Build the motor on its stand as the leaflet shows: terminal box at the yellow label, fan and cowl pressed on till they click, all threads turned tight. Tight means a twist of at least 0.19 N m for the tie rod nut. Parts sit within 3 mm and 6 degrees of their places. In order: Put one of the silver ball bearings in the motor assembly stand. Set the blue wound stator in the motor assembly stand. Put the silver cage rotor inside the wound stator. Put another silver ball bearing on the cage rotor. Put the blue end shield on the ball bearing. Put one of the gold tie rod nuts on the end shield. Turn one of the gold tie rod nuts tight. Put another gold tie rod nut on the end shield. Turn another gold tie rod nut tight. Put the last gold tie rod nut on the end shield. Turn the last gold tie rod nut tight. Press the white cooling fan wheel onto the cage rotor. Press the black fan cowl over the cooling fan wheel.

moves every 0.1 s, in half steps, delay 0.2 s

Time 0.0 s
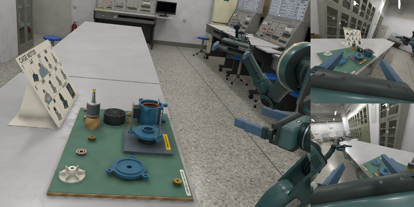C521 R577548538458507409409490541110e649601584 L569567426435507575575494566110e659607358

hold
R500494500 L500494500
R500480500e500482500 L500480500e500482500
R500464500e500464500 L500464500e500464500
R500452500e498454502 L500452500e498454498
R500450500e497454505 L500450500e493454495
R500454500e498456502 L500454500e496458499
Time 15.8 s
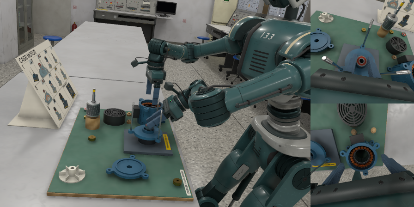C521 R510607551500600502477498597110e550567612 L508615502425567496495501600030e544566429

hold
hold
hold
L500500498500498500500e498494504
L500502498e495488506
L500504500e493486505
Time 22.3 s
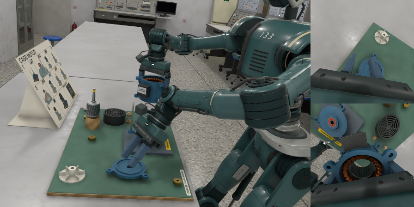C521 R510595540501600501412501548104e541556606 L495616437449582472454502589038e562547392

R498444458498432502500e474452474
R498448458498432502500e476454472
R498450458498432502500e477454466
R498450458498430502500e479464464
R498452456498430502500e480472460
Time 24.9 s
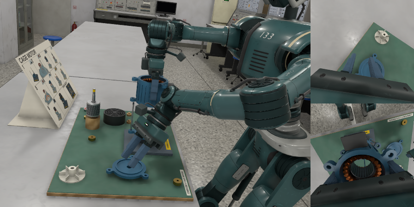C521 R508585501501600500510500400104e525539574 L495616437449582472454502589038e562547392

hold
hold
R502490502502498498500
R504494502
R504496500500498498500
R504494498
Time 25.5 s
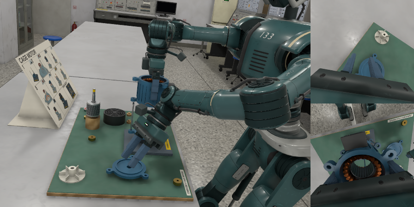C521 R509585501501600501510501401104e525539574 L495616437449582472454502589038e562547392

R502492500
R502492500
hold
hold
hold
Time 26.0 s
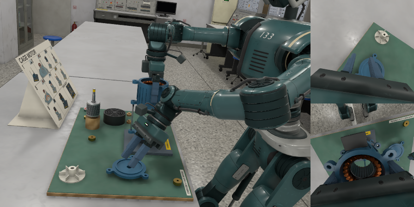C521 R509587501502600501511501401104e525540574 L495616437449582472454502589038e562547392

R502502500
R502522500
R502534502
R502534500
R502534500
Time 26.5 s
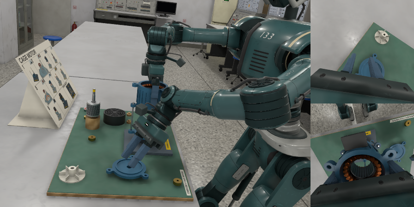C521 R509591501502600501511501401104e525542575 L495616437449582472454502589038e562547392

R502534500
R502534500
R502532500
R502528500
R502526500
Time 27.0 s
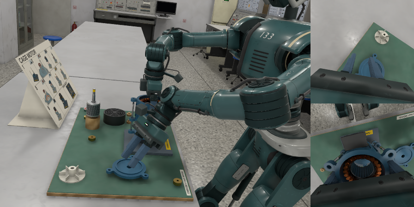C521 R509605501502600501511501401104e526548575 L495616437449582472454502589038e562547392

R502514500
R504504500
hold
R502494500
hold
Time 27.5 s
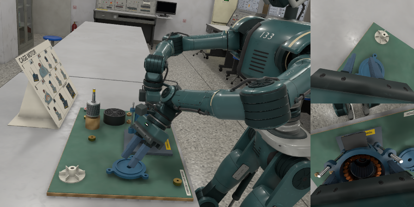C521 R509613501501600501511501401104e527552574 L496616437449582472454502589038e562547392

hold
R502506500500500500510
hold
hold
hold
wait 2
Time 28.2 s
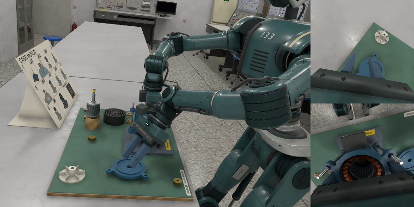C521 R509614501501600501511501401110e527553574 L496616437449582472454502589038e562547392

hold
hold
R500502500
R498502500
hold
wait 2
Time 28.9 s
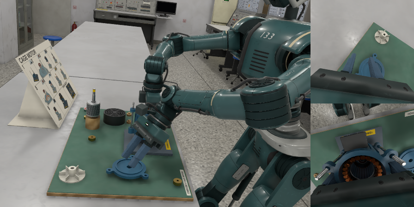C521 R509614501502600501511501401110e527553574 L496616437449582472454502589038e562547392

R500478500
R500458500
R500446500
R500444500
R498440502500502500500
R492438503500508498500
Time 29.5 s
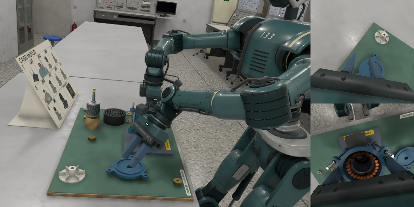C521 R509607501501600501511501401110e526549574 L496616437449582472454502589038e562547392

R477440512501528492500
R462444519499552486500
R456456522496572480500
R456470520494584477500
R454480520490586479500
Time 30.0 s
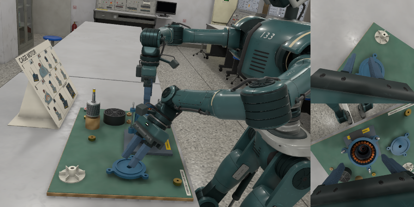C521 R503589504509600499483500401110e525542576 L496616437449582472454502589038e562547392

R452484518488586483500
R450486518483588484500
R448486515481586488500
R444488517479588490500
R442490515478588494500
